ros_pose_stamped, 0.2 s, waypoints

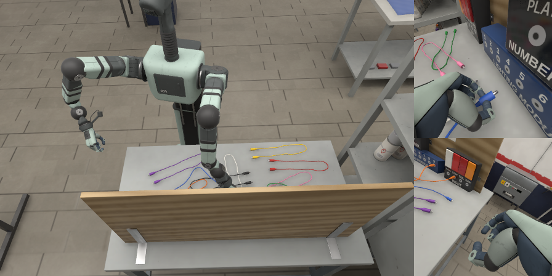R 403 -290 154, -11 41 -91, 97 26 0, 10, tips 14 24 91, 15 55 92, 5 37 63, -9 34 56. L 517 389 37, 59 0 -81, 29 -93 21, 2, tips 15 -29 90, 15 -49 91, 5 -38 52, -9 -36 47. Base. Camera 1008 412 1247, -57 -16 -81, -23 97 -3
right_pose: {position: {x: 0.4034, y: -0.2899, z: 0.1540}, orientation: {x: -0.594, y: -0.775, z: -0.132, w: 0.173}}
right_gripper: {position: 0.0097}
right_thumb: {thumb_x: 0.0144, thumb_y: 0.0235, thumb_z: 0.0908}
right_index: {index_x: 0.0148, index_y: 0.0551, index_z: 0.0917}
right_middle: {middle_x: 0.0053, middle_y: 0.0366, middle_z: 0.0626}
right_ring: {ring_x: -0.0085, ring_y: 0.0339, ring_z: 0.0559}
left_pose: {position: {x: 0.5167, y: 0.3895, z: 0.0365}, orientation: {x: 0.935, y: 0.176, z: 0.304, w: 0.055}}
left_gripper: {position: 0.0016}
left_thumb: {thumb_x: 0.0151, thumb_y: -0.0293, thumb_z: 0.0900}
left_index: {index_x: 0.0152, index_y: -0.0494, index_z: 0.0913}
left_middle: {middle_x: 0.0053, middle_y: -0.0376, middle_z: 0.0525}
left_ring: {ring_x: -0.0086, ring_y: -0.0364, ring_z: 0.0469}
base: {forward: 0.0000, left: 0.0000, turn_left: 0.000}

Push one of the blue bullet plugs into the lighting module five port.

right_pose: {position: {x: 0.4033, y: -0.2897, z: 0.1540}, orientation: {x: -0.594, y: -0.775, z: -0.132, w: 0.173}}
right_gripper: {position: 0.0100}
right_thumb: {thumb_x: 0.0144, thumb_y: 0.0229, thumb_z: 0.0904}
right_index: {index_x: 0.0148, index_y: 0.0553, index_z: 0.0918}
right_middle: {middle_x: 0.0053, middle_y: 0.0364, middle_z: 0.0631}
right_ring: {ring_x: -0.0085, ring_y: 0.0338, ring_z: 0.0563}
left_pose: {position: {x: 0.5235, y: 0.3911, z: 0.0358}, orientation: {x: 0.936, y: 0.172, z: 0.301, w: 0.057}}
left_gripper: {position: 0.0000}
left_thumb: {thumb_x: 0.0177, thumb_y: -0.0474, thumb_z: 0.0791}
left_index: {index_x: 0.0192, index_y: -0.0324, index_z: 0.0794}
left_middle: {middle_x: 0.0053, middle_y: -0.0378, middle_z: 0.0531}
left_ring: {ring_x: -0.0086, ring_y: -0.0365, ring_z: 0.0468}
base: {forward: -0.0001, left: 0.0000, turn_left: 0.000}
